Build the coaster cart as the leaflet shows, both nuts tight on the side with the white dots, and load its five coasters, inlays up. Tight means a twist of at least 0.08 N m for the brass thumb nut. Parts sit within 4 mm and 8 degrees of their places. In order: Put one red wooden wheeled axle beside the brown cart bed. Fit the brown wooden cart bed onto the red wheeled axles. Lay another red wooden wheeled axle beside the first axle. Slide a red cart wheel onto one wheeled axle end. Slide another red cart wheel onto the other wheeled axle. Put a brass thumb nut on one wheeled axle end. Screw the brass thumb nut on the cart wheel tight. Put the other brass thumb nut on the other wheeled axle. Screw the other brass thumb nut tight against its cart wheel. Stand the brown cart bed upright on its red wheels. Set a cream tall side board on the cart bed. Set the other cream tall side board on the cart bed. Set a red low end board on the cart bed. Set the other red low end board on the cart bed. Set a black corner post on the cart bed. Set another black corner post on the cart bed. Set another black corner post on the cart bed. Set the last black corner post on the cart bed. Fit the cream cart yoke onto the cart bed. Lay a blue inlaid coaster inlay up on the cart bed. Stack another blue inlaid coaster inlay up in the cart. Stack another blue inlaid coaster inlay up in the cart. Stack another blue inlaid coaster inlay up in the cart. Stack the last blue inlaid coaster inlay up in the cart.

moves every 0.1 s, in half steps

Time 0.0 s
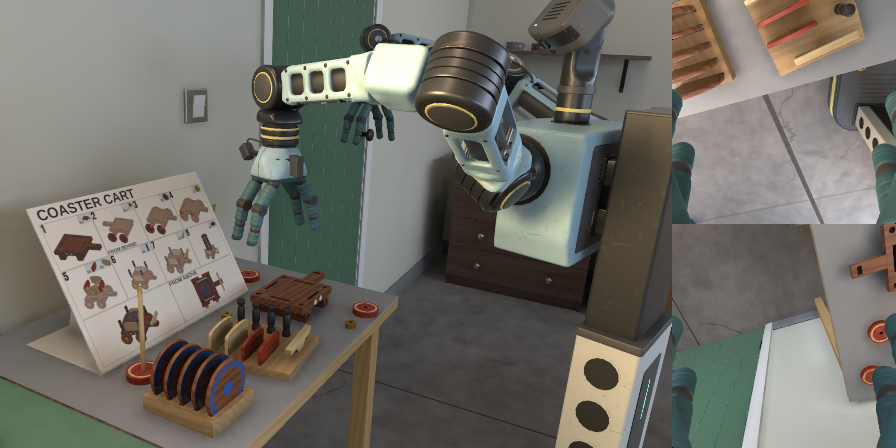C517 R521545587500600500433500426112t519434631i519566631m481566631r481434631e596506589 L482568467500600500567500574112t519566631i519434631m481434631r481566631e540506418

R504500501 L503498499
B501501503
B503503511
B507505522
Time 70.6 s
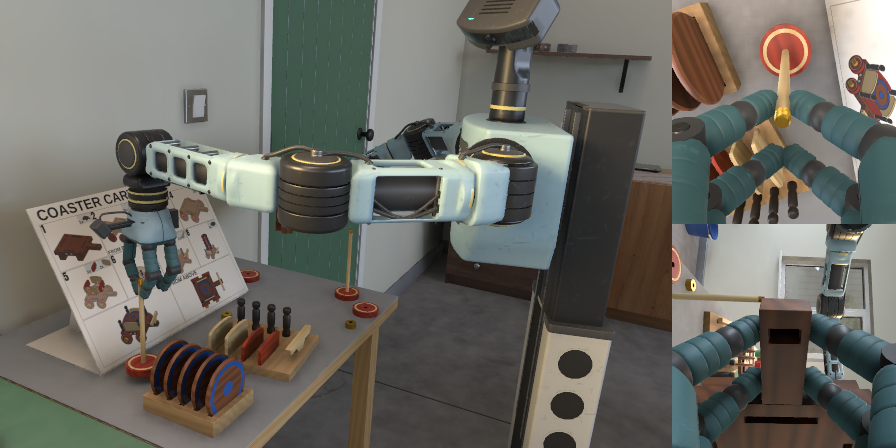C517 R508588589522499402505400502019t518483630i519518630m481517630r481481630e562550627 L432593462500600500426500567003t519509630i519490631m481494629r481506629e499542424

L537420539500510500500i500511495m500506497r500494497
L550414555500516500500t500494498i500510496m500505498r500495498
L560414569500520500500i500509496
L568418579500522500500t500495498m500505498
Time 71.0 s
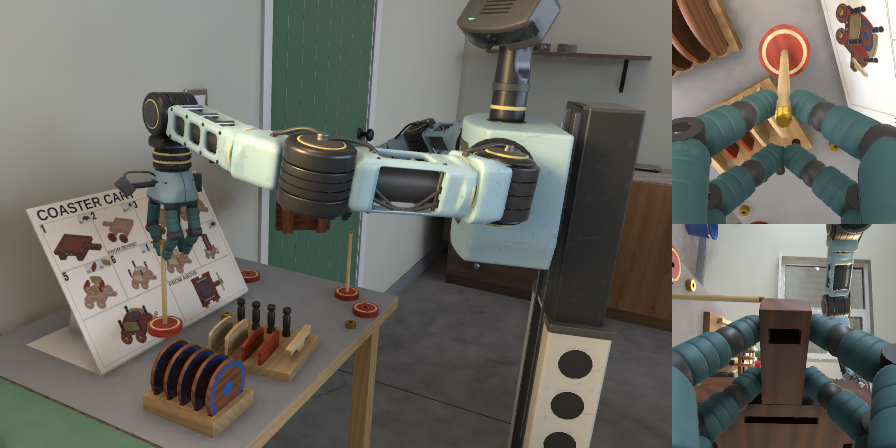C517 R509588589522499402505400502019t518483630i519518630m481517630r481481630e562550627 L440578472499600500433499574003t519509631i519490631m481494629r481506629e499536424

L570428585499522497500i500508497m500504498r500496498e497464527
L575436589499522497500t500496498i500507497m500503499r500497499
L578446593499522497500i500506497
L583456596501522498500m500502499r500498499
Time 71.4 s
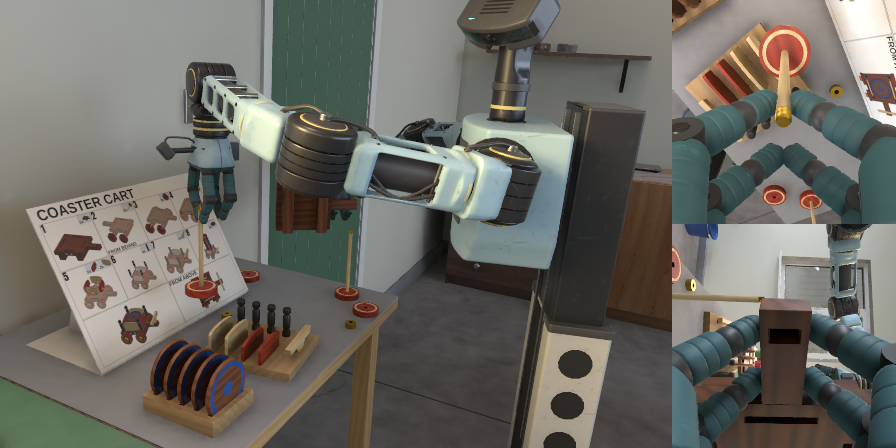C517 R508588589522499402505400502019t518483630i519518630m481517630r481481630e562550627 L452568487499600499443500582004t519509630i519490630m481493629r481507629e499531428

L583468599501522498500t500495498i500507497m500504498r500496498
L585478600501522498500t500494498i500509497m500505498r500495498
Rt500523490i500461474r500540472 L585490600501522498500i500510496m500506497r500494497
L587502601501522498500t500493497i500511495m500507497r500493497
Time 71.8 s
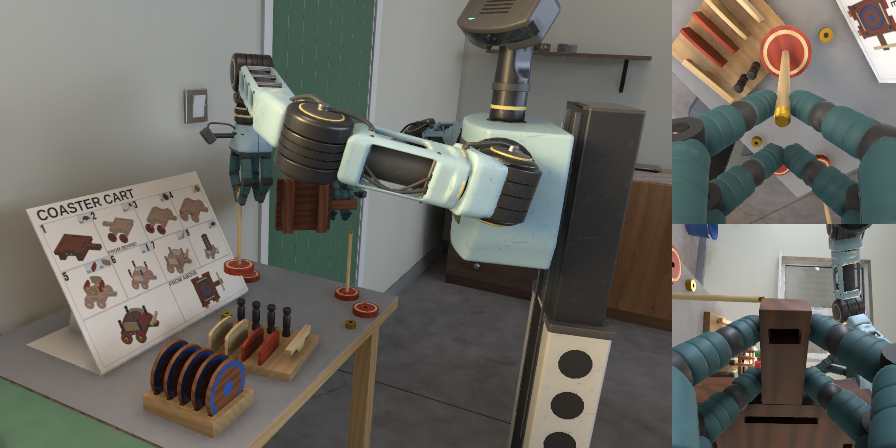C517 R509588589522499402505400502019t518483630i519518630m481517630r481481630e562550627 L466564505500600499454501589003t519509630i519490631m481494629r481506629e497528436

L585514600501522498500t500494498i500510496m500506498r500494498
L584526597501522498500m500505498r500495498
L581536595503522499500t500495498i500509496
L580546592503522499500i500508497m500503498r500497498
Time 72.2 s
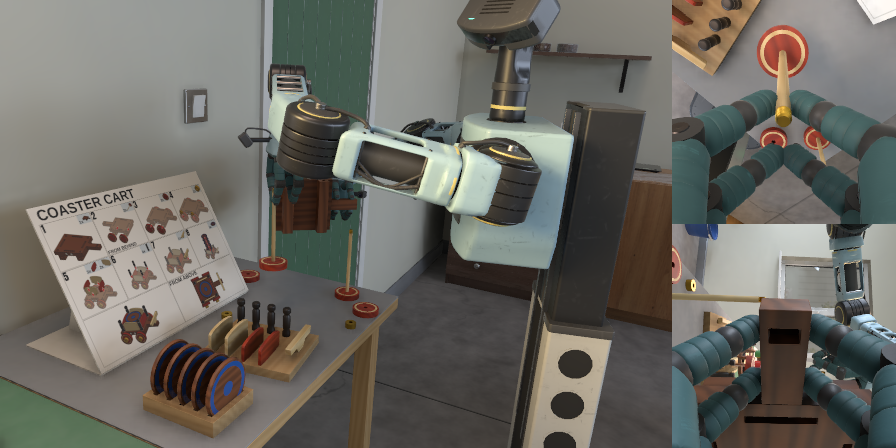C517 R509588589522499402505400502019t519483630i519518630m481516630r481481630e562550627 L480569523500600499466501594003t519509631i519490630m481494629r481506629e496529448

L575556589503522499500t500496499i500506498m500502499r500498499
L573566585501522498500t500497499
L568574579502522501500
L562582573502522501500i500505498m500501500r500499500
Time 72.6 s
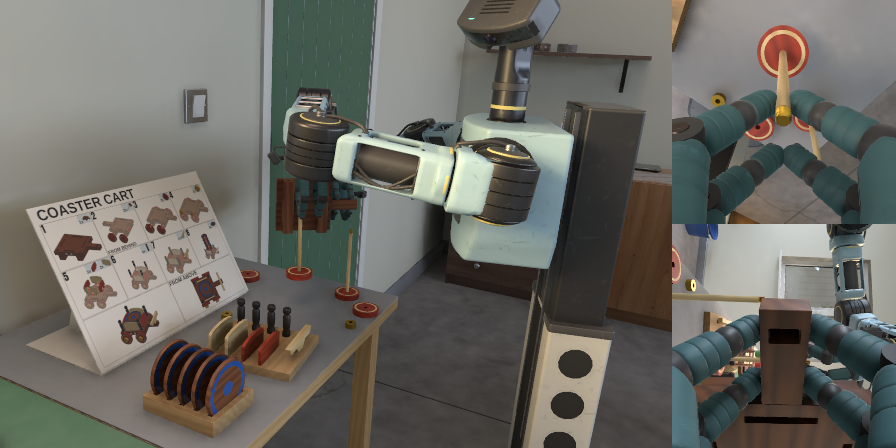C517 R509588589522499402505400502019t519483630i519518630m481516630r481481630e562550627 L492581538500600499479501598004t519509631i519489631m481493629r481507629e497533460

L554582560502520501500t500497499
L541574544503516499500i500504498
L527556528503510499500t500498499m500500499r500500499
L514532512i500503499m500499500r500501500
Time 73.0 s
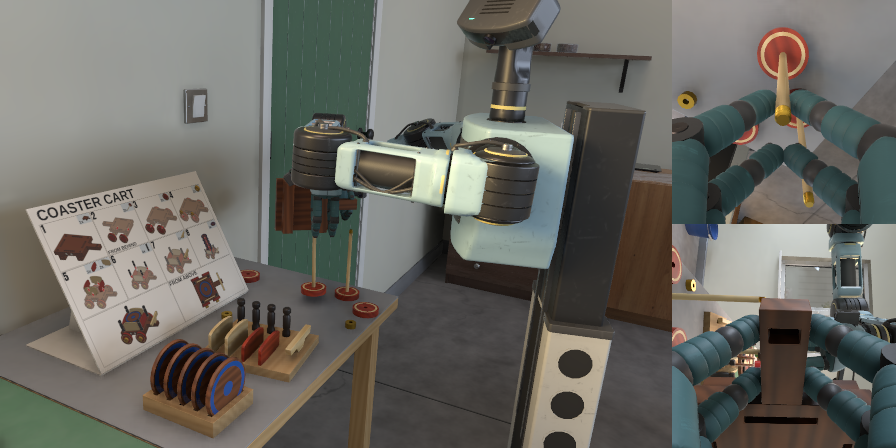C517 R509588589522499402505400502019t519483630i519518630m481516630r481481630e562550627 L499593546500600499488501599004t519510631i519489631m481493629r481507629e499539469

hold
Lt500496499i500506498m500502500r500498500
Lt500495498i500509496m500506498r500494498
hold
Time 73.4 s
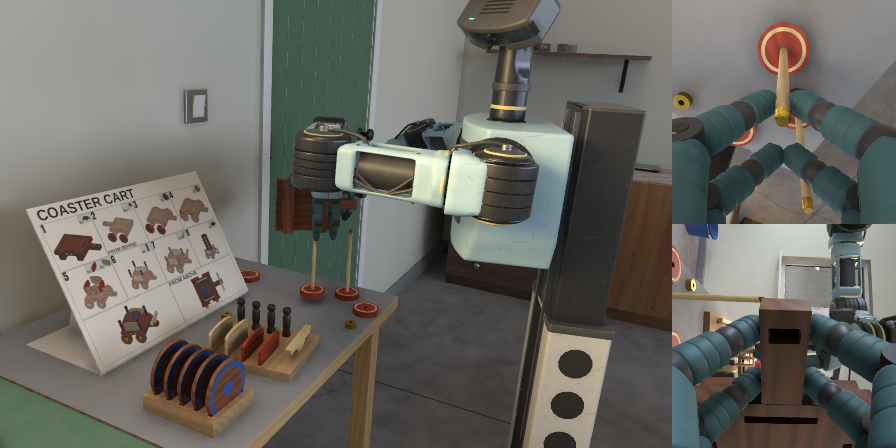C517 R508588589522499402505400502019t519483630i519518630m481516630r481481630e562550627 L499594546500600500488500599003t519509631i519489631m481493629r481506629e499540469

Li500508497m500504498r500496498
Lt500496499i500506498m500502499r500498499
Lt500497499i500505499m500501500r500499500
hold
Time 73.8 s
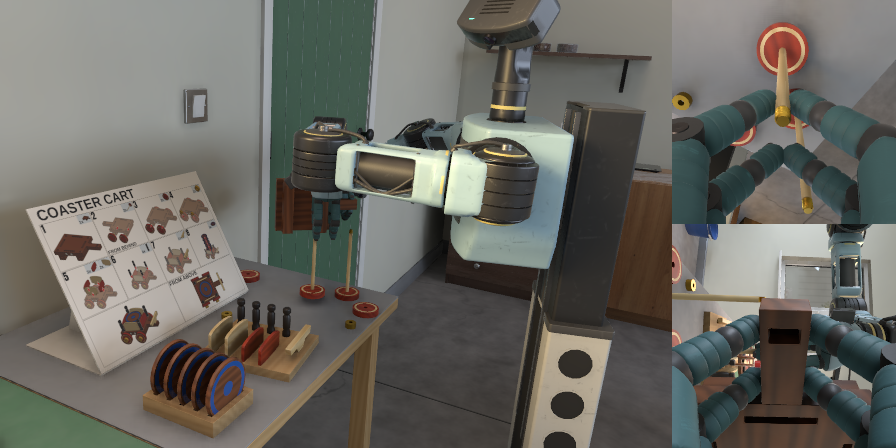C517 R508588589522499402505400502019t519483630i519518630m481516630r481481630e562550627 L499594546500600500488500599004t519509631i519489631m481493630r481507630e499540469

Lt500498499i500504499m500499500r500501500
hold
Lt500499499i500503498m500499500r500501500
Lt500499500i500503499
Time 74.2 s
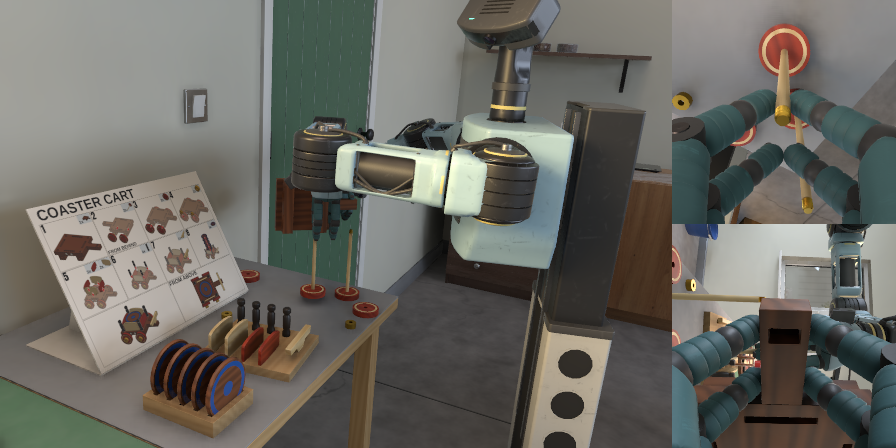C517 R508588589522499402505400502019t519483630i519518630m481516630r481481630e562550627 L499594546500600500488500599005t519510631i519489631m481492630r481508630e499540469

L499500497t500497499i500504498m500501500r500499500
Rt500522491m500463475r500541471 L499506497499500502500t500495499i500507498m500504499r500496499
L501512498496500502500t500495498
L501516498t500497499i500506498m500502499r500498499
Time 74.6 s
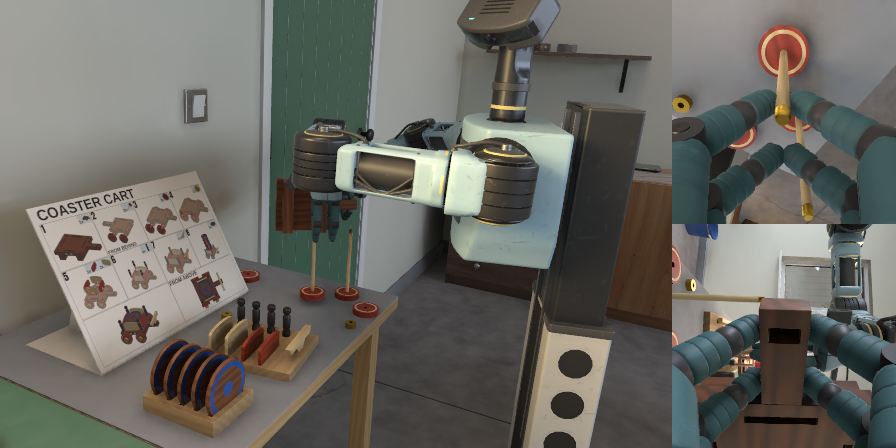C517 R508588589522499402505400502019t519483630i519518630m481516630r481481630e562550627 L498595546500600499488501599004t519509631i519489631m481493630r481507630e499540469

L502516497i500504498m500500499r500500499
L502512497t500498499m500499500r500501500
Li500503499
Lt500499500m500499501r500501501
Lt500498499m500500501r500499500
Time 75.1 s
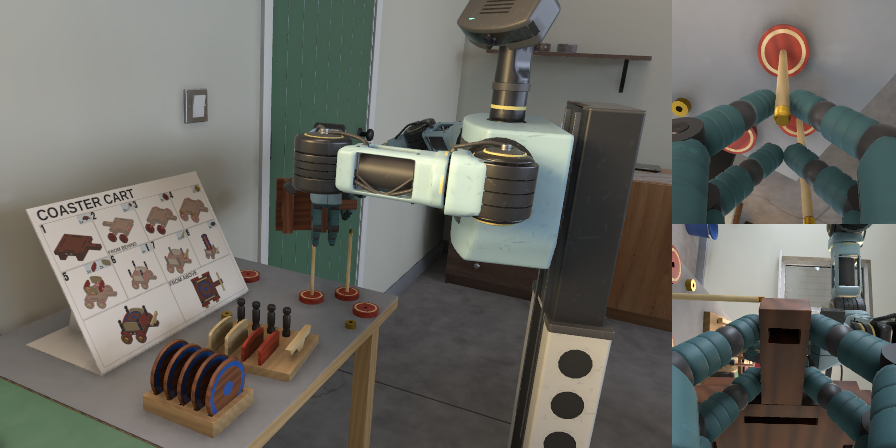C517 R509588589522499402505400502019t519483630i519518630m481516630r481481630e562550627 L498597546499600498488502599004t519509631i519489631m481492630r481508630e499541470

Li500505498m500501500r500499500
Lt500498499i500503499m500501500
Lt500499500i500501500m500500499r500501500
Lt500501500i500499500m500499500
Lt500503500i500497500m500497500r500504500
Lt500505500i500495500m500494500r500505500
Lt500513500i500488500m500487501r500513501
Lt500511500m500488501r500512501
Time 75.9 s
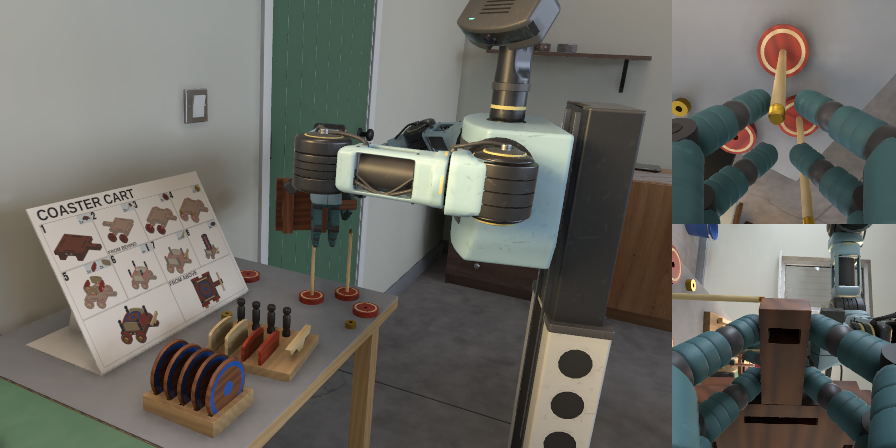C517 R508588589522499402505400502019t519483630i519518630m481516630r481481630e562550627 L498597546499600498488502599016t519516631i519483631m481486630r481513630e499541470

Li500493500
Li500498500m500495500
Lr500502500
hold
Lr500501500
hold
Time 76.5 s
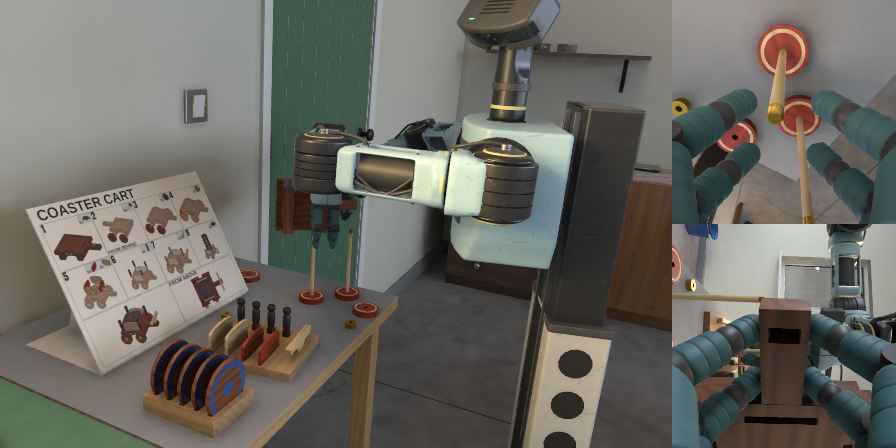C517 R508588589522499402505400502019t519483630i519518630m481516630r481481630e562550627 L498597546499600498488502599030t519523631i519477631m481477631r481523631e499541470

hold
L502474497
L502450497
L501430496
R504494493 L497426491
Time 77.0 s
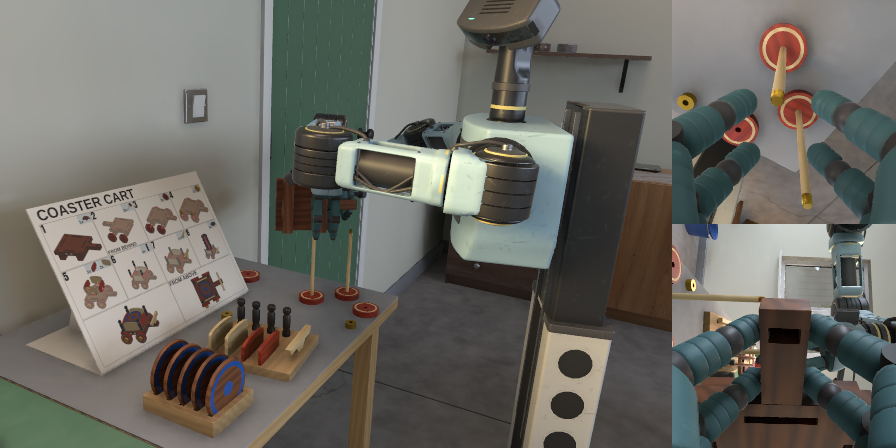C517 R508588589522499402505400502019t519483630i519518630m481516630r481481630e562550627 L498591546499600498488502599030t519523631i519477631m481477631r481523631e499538470

R512474482 L478430471498496499500
R524450463 L459436446498490499500
R541434438 L441444422500484500500
R554430416 L431450408500482500500
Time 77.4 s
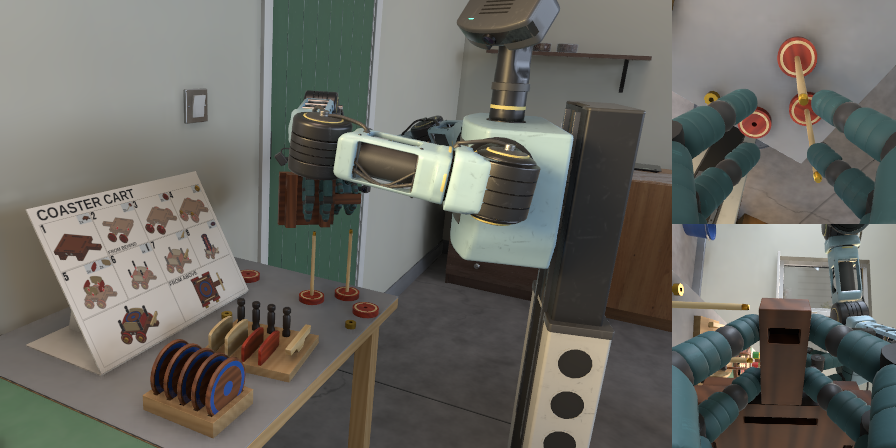C517 R512582584522500402505400502019t519483630i519518630m481516630r481481630e568547629 L492580539500600498483502599030t519523631i519477631m481477631r481523631e498533463

R563434402 L424458401499482502500
R567444400 L422464400497482501500
R559466415 L421472402497482501500
R546486435 L425480407500482500500
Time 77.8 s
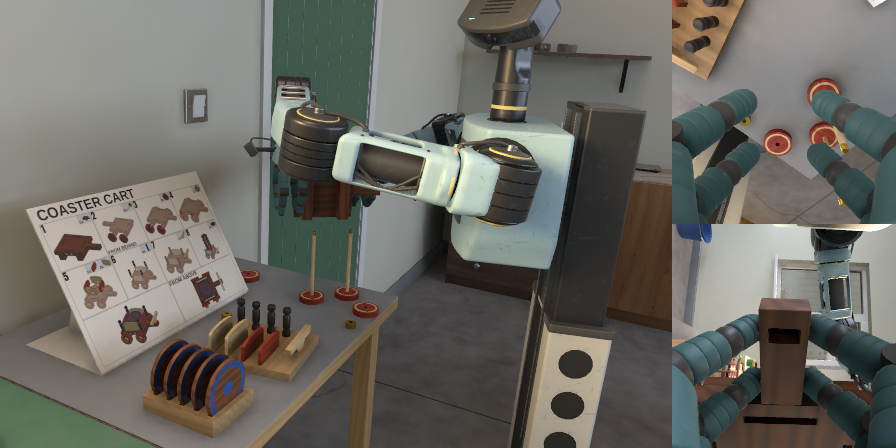C517 R522572568522500402505400501019t519483630i519518630m481516630r481481630e581545631 L479573522500600498473502596030t519523631i519477631m481477631r481523631e496531449

R528498461 L438494420500486500500
R513500480m500464476r500541469 L453506440499488502500
L474510463
hold
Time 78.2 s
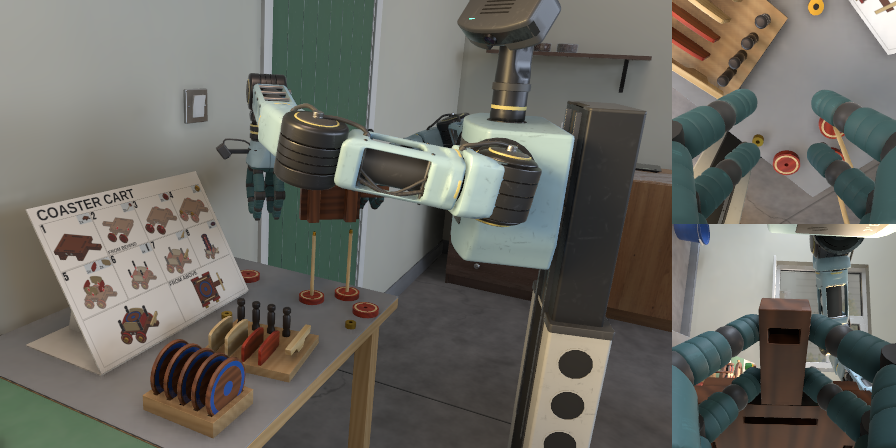C517 R525572563522499402505400502019t519483630i519518630m481516630r481481630e583545631 L469573511500600498465502594030t519523631i519477631m481477631r481523631e496531441

hold
L502498497500500500500
hold
hold
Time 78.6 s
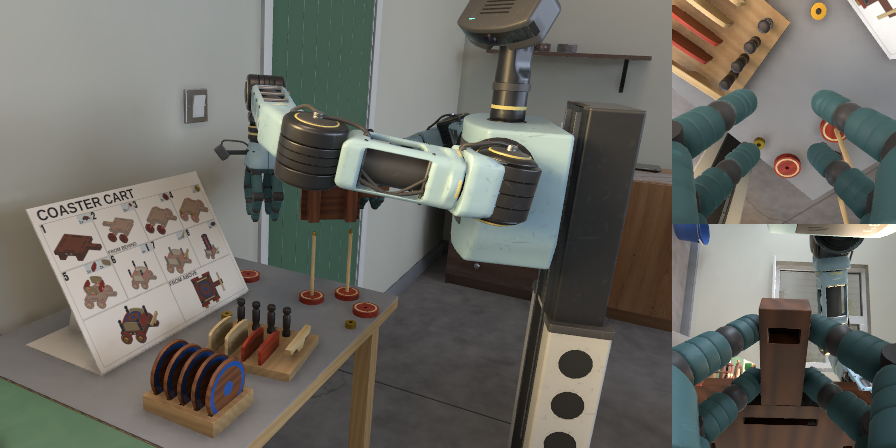C517 R525572563522499402505400502019t519483630i519518630m481516630r481481630e583545631 L469573510500600497465502594030t519523631i519477631m481477631r481523631e496532441

hold
R501498498
R499498497
hold
hold
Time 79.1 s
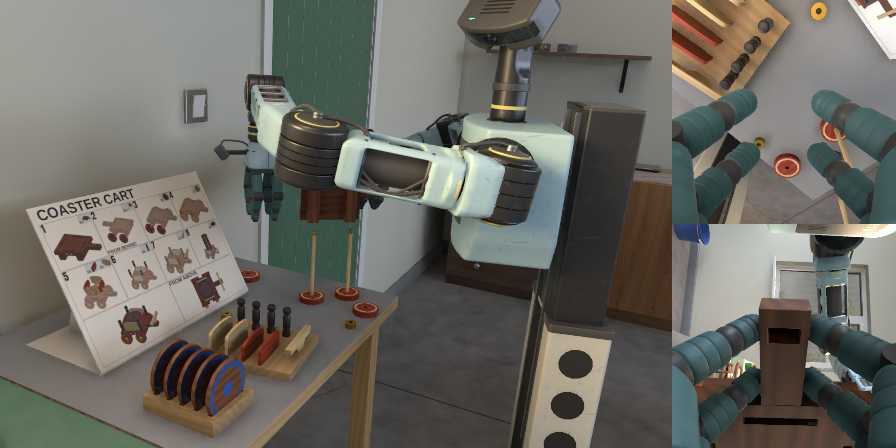C517 R525573563522499402505400502019t519483630i519518630m481516630r481481630e583545631 L469573510500600497465502594030t519523631i519477631m481477631r481523631e496532441

hold
R504500493506496502500
R504504491512494501500
R503506488514490500500
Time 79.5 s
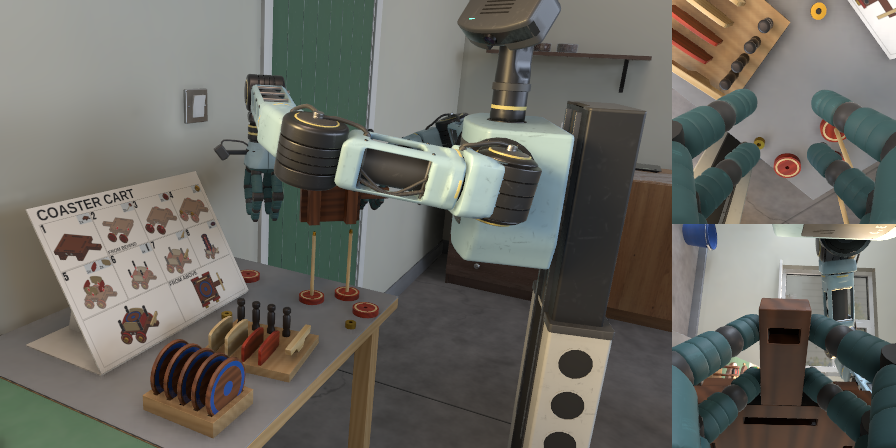C517 R525573562524503403504400498019t519483630i519518630m481516630r481481630e583545631 L469573510500600497465502594030t519523631i519477631m481477631r481523631e496532441

R502506487514490500500
R502504489512492501500
hold
hold
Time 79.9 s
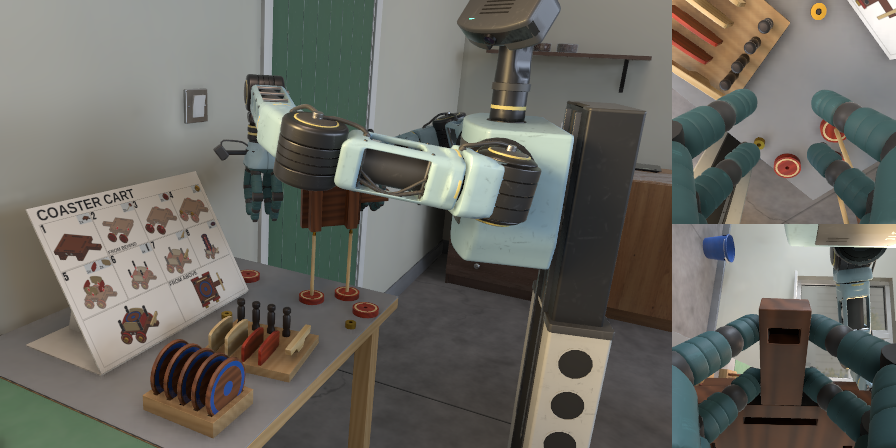C517 R525574561528509405504400491019t519483630i519518630m481516630r481481630e580544631 L469573510500600497465502594030t519523631i519477631m481477631r481523631e496532441

hold
R505500496
R505502496
R505506496
R502506497499500502500
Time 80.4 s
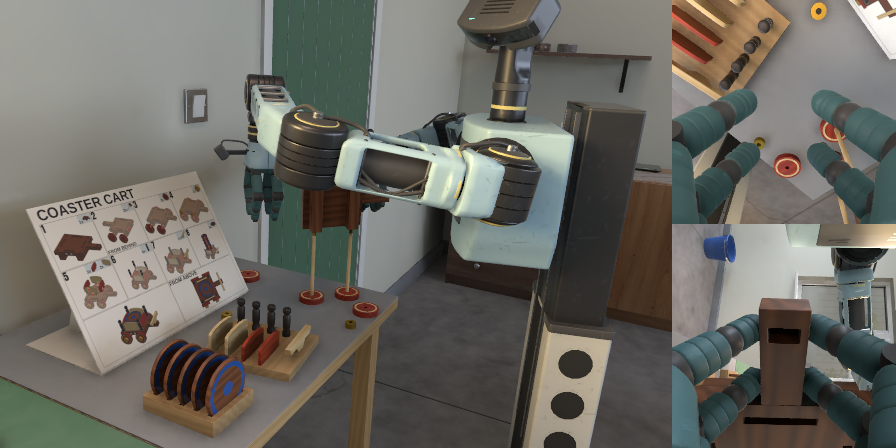C517 R526575561528509405504400491019t519482630i519518630m481516630r481481630e580545631 L469573510500600497465502594030t519523631i519477631m481477631r481523631e496532441

R502506497
R502506497
hold
R501502498
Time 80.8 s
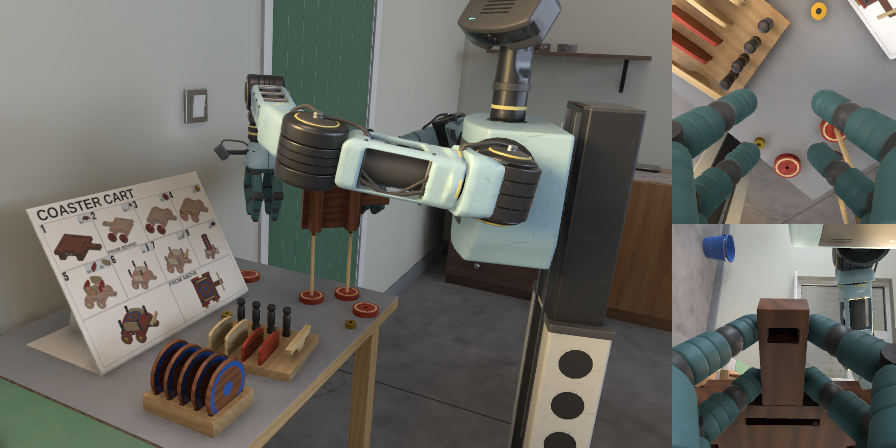C517 R526576561528509404504400492019t519482630i519517630m481517630r481482629e580545631 L469573510500600497465502594030t519523631i519477631m481477631r481523631e496532441

hold
hold
hold
R501490496501500496500
R499484497503500492500
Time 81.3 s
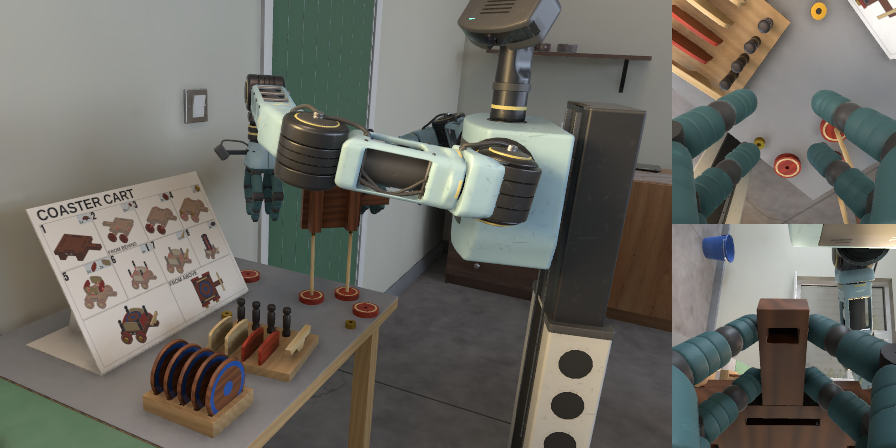C517 R526576561528509404504400492019t518482630i519517630m481517630r481482629e580545631 L469573510500600497465502594030t519523631i519477631m481477631r481523631e496532441

R499484497504500493500
Re496490502
R502496497501500498500
hold
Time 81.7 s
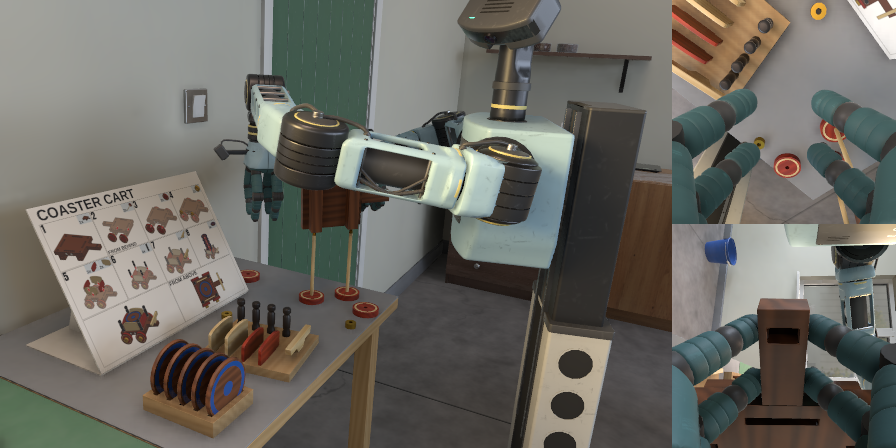C517 R525574561529509405500400490019t519482630i519517630m481517630r481481629e580544631 L469573510500600497465502594030t519523631i519477631m481477631r481523631e496531441

hold
hold
R501500498t500524490m500463477r500541471
R501502498501500503500
R503506499
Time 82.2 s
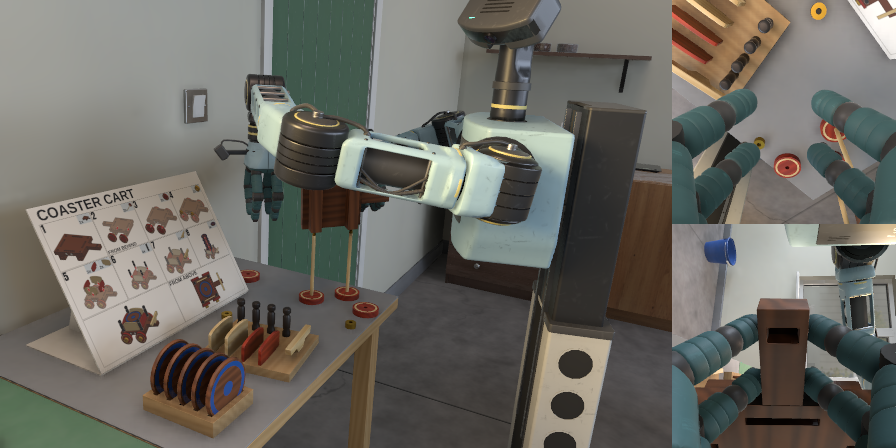C517 R525575561529509405501400490019t519482631i519517630m481517630r481482629e580544631 L469573510500600497465502594030t519523631i519477631m481477631r481523631e496531441

R503506499
R503508499
R501508498 L501500498
R502506497500500500500
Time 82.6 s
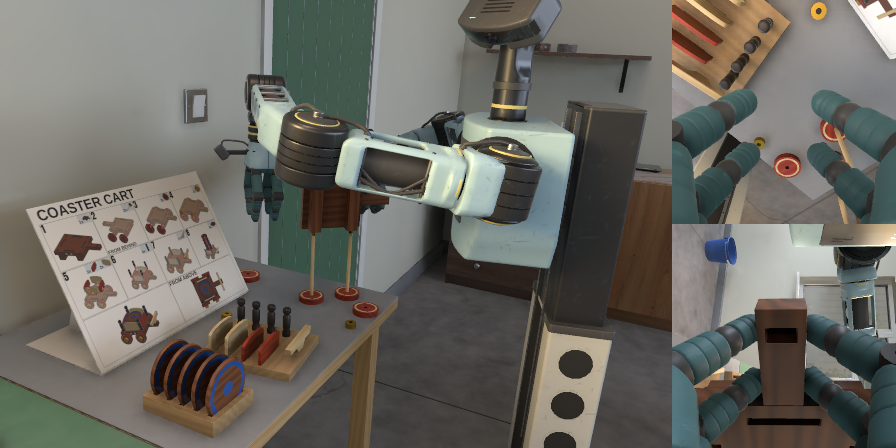C517 R526576561529509405502400491019t518481631i519517629m481517630r481482629e579544631 L469573510500600497465502594030t519523631i519477631m481477631r481523631e496531441

hold
Rt500525488i500463475
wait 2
R498490496506500494500
R497482493508500491500
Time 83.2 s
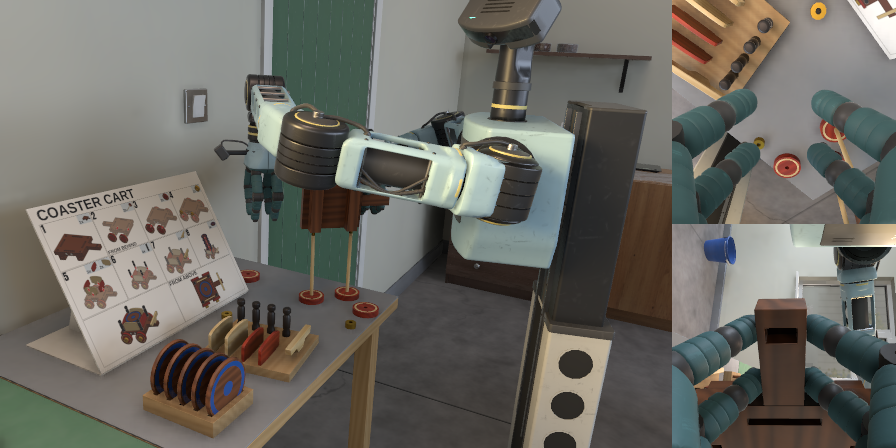C517 R526576561529509405501400491019t518481631i519517629m481517630r481482629e579544631 L469573510500600497465502594030t519523631i519477631m481477631r481523631e496531441

R499482494508500491500
R501490496
hold
hold
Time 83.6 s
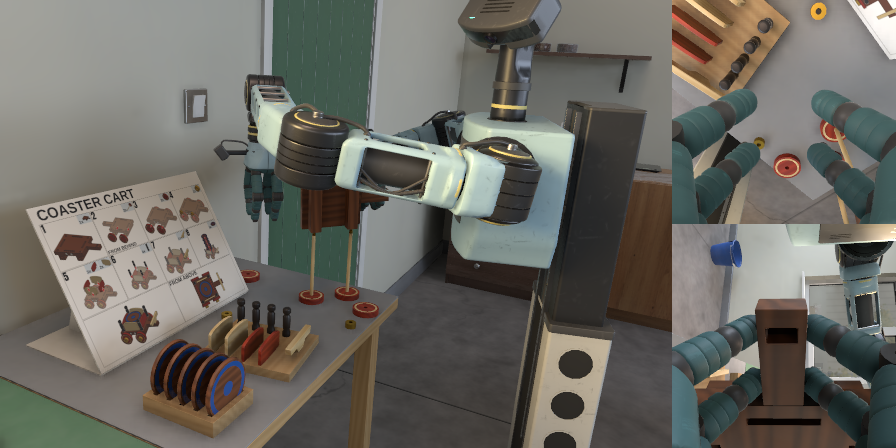C517 R525574560529511405498401487019t518482631i519517629m481517630r481482629e580543631 L469573510500600497465502594030t519523631i519477631m481477631r481523631e496531441

R501502498499500502500
R501504498
R501508498497502501500
R504508498
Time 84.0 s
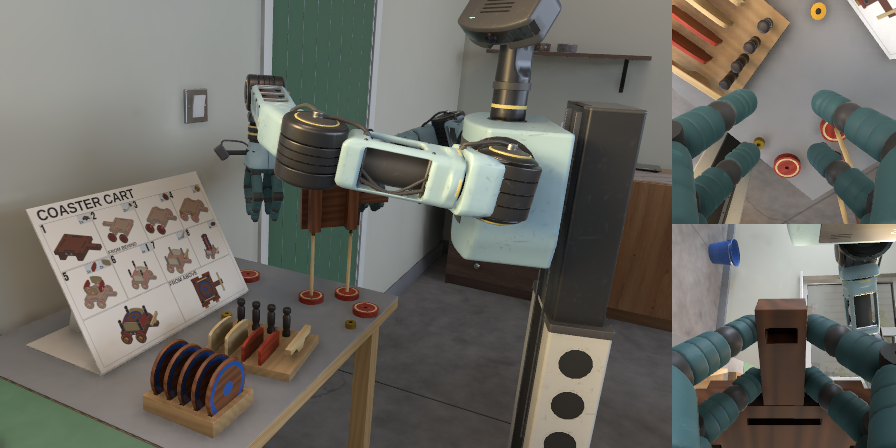C517 R525575561529511405499401489019t518482631i519517629m481517630r481482629e579544631 L469573510500600497465502594030t519523631i519477631m481477631r481523631e496531441

R504508498500500500500
R502508497
hold
hold
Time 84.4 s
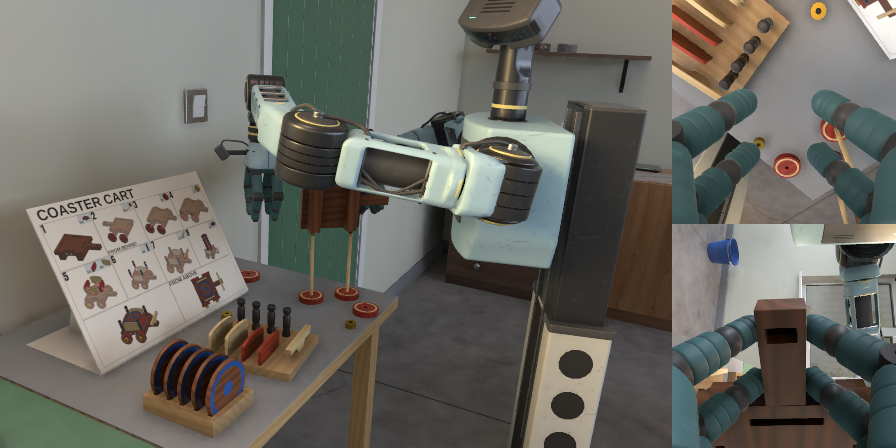C517 R525576561529510405500401489019t518481631i519517629m481518630r481483629e579544631 L469573510500600497465502594030t519523631i519477631m481477631r481523631e496531441

Ri500463476m500462476r500539472
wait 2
R503492499504500493500
R503486502505502489500
R503486502
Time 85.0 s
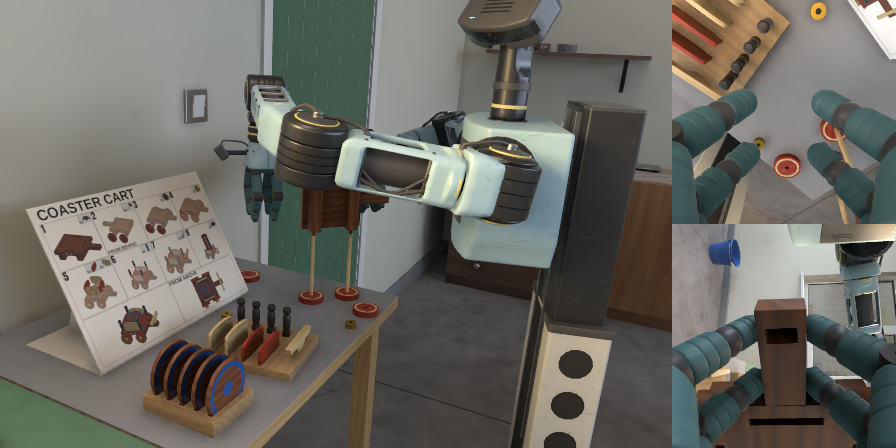C517 R526575561528511405497401488019t518482631i519517629m481518630r481483629e580544631 L469573510500600497465502594030t519523631i519477631m481477631r481523631e496531441

hold
R501496498502500497500
hold
hold
R502502497502500501500
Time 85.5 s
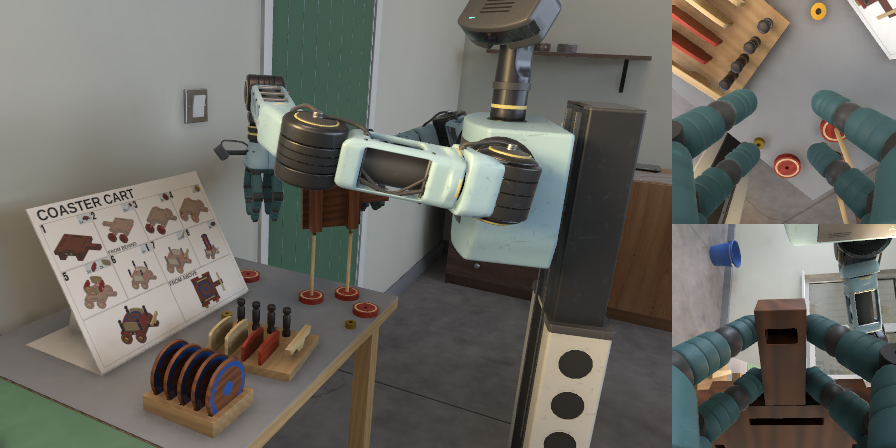C517 R525575561529511405495401487019t518482631i519517629m481518630r481483629e580543631 L469573510500600497465502594030t519523631i519477631m481477631r481523631e496531441

R502504497
R504506498502502501500
R504506498
R504508498
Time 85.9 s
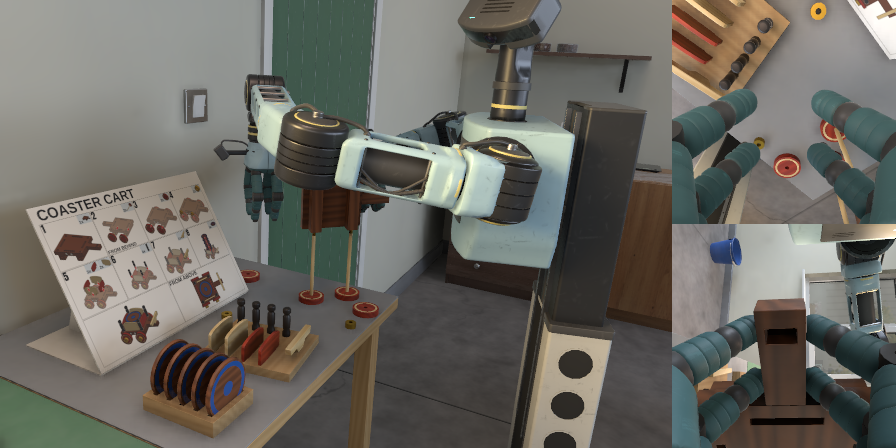C517 R526576561528511405497401488019t518481631i519517629m481518630r481483629e580544631 L469573510500600497465502594030t519523631i519477631m481477631r481523631e496531441

R503508499
hold
R501504498r500538473
hold
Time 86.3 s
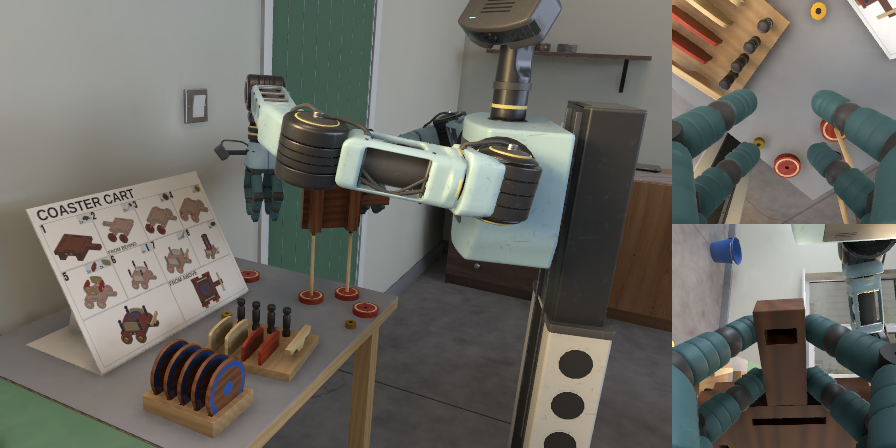C517 R526577561528511405497401488019t518481631i519516629m481519630r481483629e580544631 L469573510500600497465502594030t519523631i519477631m481477631r481523631e496531441

hold
hold
R499492497504500493500t501526487
R498484496507502490500
R498484496507502490500
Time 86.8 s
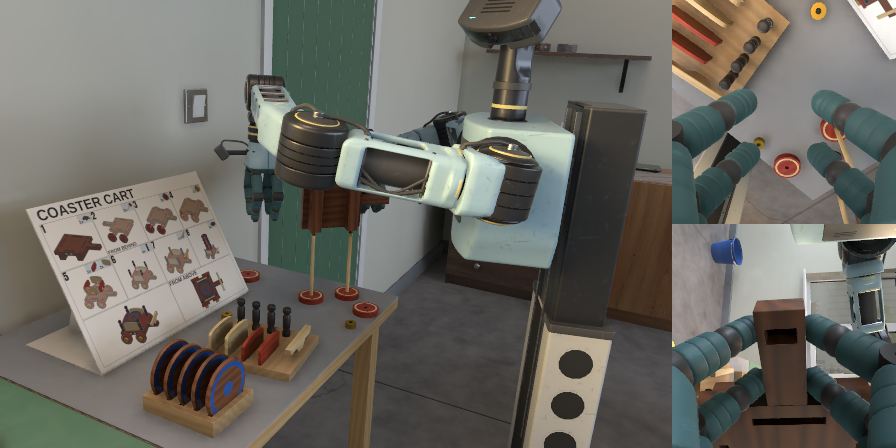C517 R526576561528512405496401487019t518481631i519517629m481519630r481483629e581544631 L469573510500600497465502594030t519523631i519477631m481477631r481523631e496531441

hold
Ri499464476m499460475r499538474
hold
hold
R501502498499502497500
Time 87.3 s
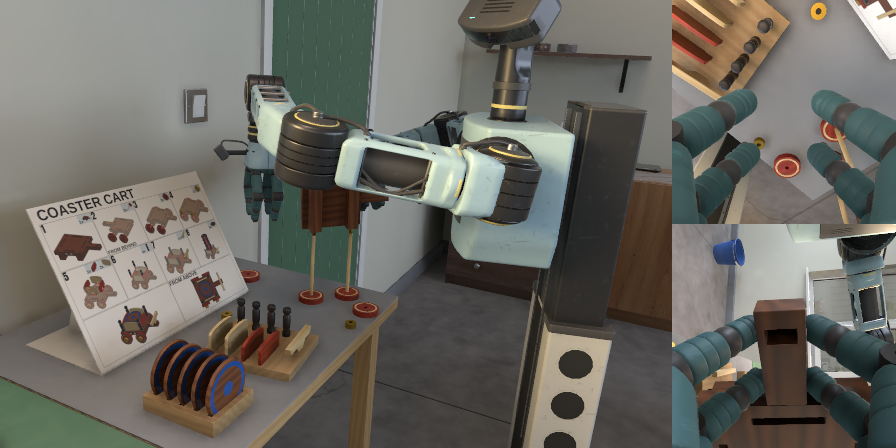C517 R525575561528512405494401485019t518481631i519517629m481519630r481483629e581543631 L469573510500600497465502594030t519523631i519477631m481477631r481523631e496531441

R501506498
R501508498500502500500
R503508499
R501508498
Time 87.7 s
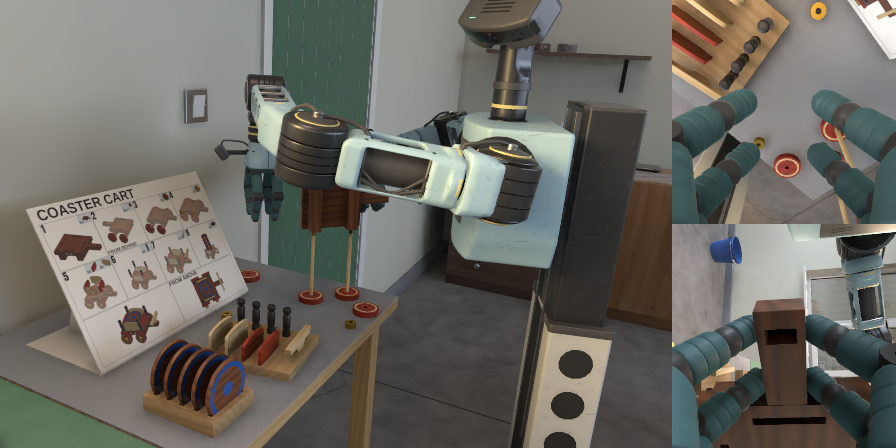C517 R525575561527511404494401487019t518481631i519516629m481519630r481483629e581544631 L469573510500600497465502594030t519523631i519477631m481477631r481523631e496531441

R501508498
hold
hold
hold
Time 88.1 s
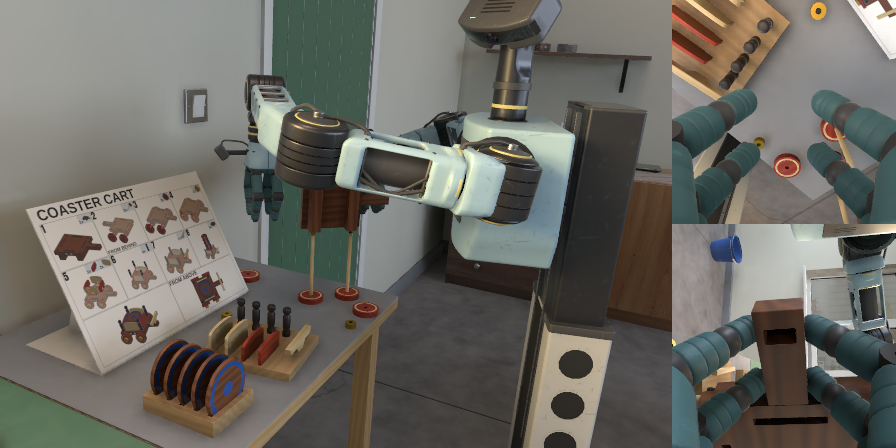C517 R526576561527511404495401487019t518481631i519516629m481519630r481484629e581544631 L469573510500600497465502594030t519523631i519477631m481477631r481523631e496531441

R502496494506502492500i499464477m499460475r499537475
R503490492508502491500
R502488494508502491500
R502492497
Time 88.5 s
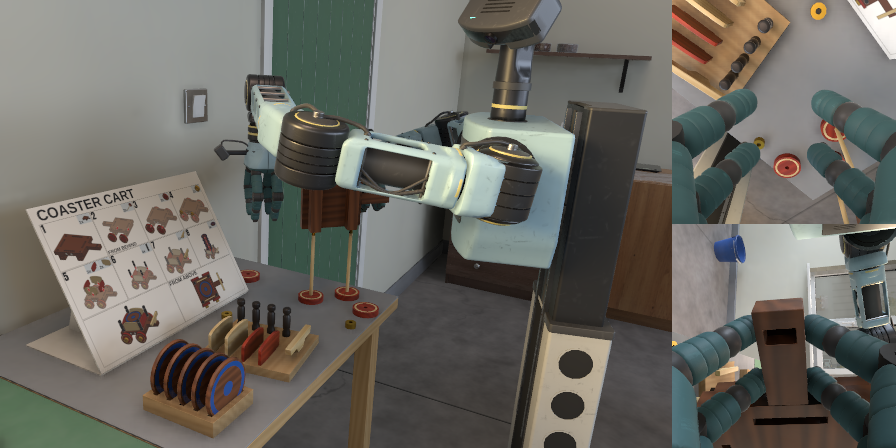C517 R526575560526513404492402484019t518481631i519516629m481519630r481484629e582544631 L469573510500600497465502594030t519523631i519477631m481477631r481523631e496531441

hold
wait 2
R504502498
R504504498i499465477m499460475r499537475
R504506498i499465477m499460475r499537475
